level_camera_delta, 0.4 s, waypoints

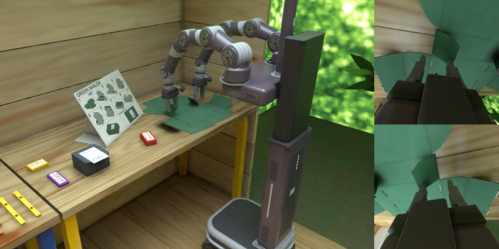R 78 764 1931, -5 99 -11, 68 11 73, 54. L -82 763 1758, 9 99 7, 67 -12 73, 54. Base. Camera 826, 0 45 90, 100 -1 0

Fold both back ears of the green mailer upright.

R587500448493498489540 L556501417488502492540 B500500500
